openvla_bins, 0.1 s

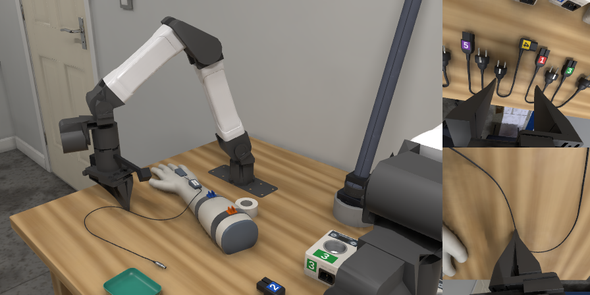R -218 136 1024, 1 92 40, -57 33 -75, 0. L 214 247 511, 6 90 42, 70 26 -66, 75. Camera 543, -1 -92 -40

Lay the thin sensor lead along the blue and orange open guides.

122 120 122 127 120 128 0 128 128 128 128 128 128 255
